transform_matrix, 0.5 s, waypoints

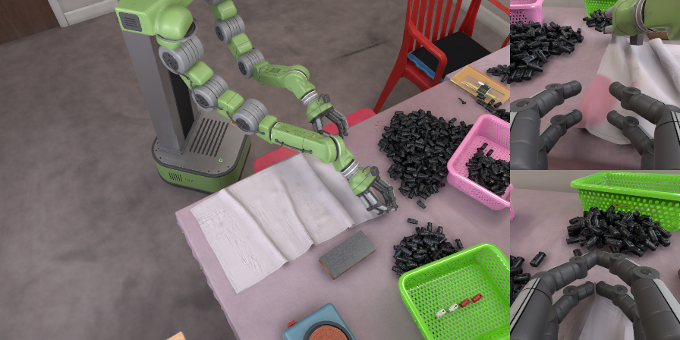R 845 -499 46, 84 -41 -35, -43 -90 0, 0, tips 18 -3 146, 18 6 148, -18 7 144, -18 -8 144. L 652 -269 43, 73 -58 -36, -63 -78 -1, 29, tips 18 22 146, 18 -22 147, -18 -22 147, -18 22 147. Camera 583 -1133 1087, -14 53 -84, 97 26 0
right matrix: 0.315 -0.435 0.844 0.845 -0.147 -0.901 -0.409 -0.499 0.938 0.004 -0.348 0.046; gripper: 0.000; thumb: 0.018 -0.003 0.146; index: 0.018 0.006 0.148; middle: -0.018 0.007 0.144; ring: -0.018 -0.008 0.144
left matrix: 0.277 -0.629 0.726 0.652 -0.234 -0.777 -0.584 -0.269 0.932 -0.008 -0.362 0.043; gripper: 0.029; thumb: 0.018 0.022 0.146; index: 0.018 -0.022 0.147; middle: -0.018 -0.022 0.147; ring: -0.018 0.022 0.147

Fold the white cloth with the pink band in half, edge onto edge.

right matrix: 0.315 -0.434 0.844 0.845 -0.147 -0.901 -0.409 -0.499 0.938 0.005 -0.347 0.046; thumb: 0.018 0.030 0.122; index: 0.018 -0.042 0.107; middle: -0.018 -0.032 0.114; ring: -0.018 0.032 0.113
left matrix: 0.280 -0.643 0.713 0.652 -0.242 -0.766 -0.596 -0.272 0.929 -0.006 -0.370 0.025; gripper: 0.015; thumb: 0.018 0.014 0.144; index: 0.018 -0.010 0.142; middle: -0.018 -0.009 0.142; ring: -0.018 0.009 0.142
